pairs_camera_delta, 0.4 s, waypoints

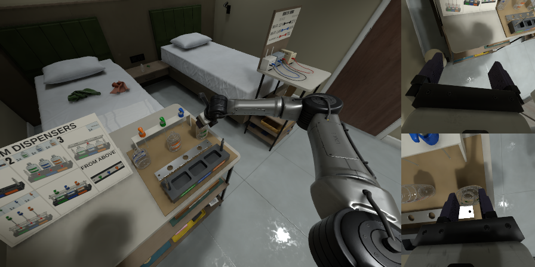R 11 -57 738, -34 28 90, 76 -48 44, 41. L -394 396 37, -15 -13 98, 97 -23 12, 94. Base. Head -49 47. Camera 623, 0 -68 -74

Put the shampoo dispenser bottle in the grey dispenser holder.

R: position x=+0 y=+0 z=+0 grip=-41 | base forward=+0 left=+0 turn_left=+0.0
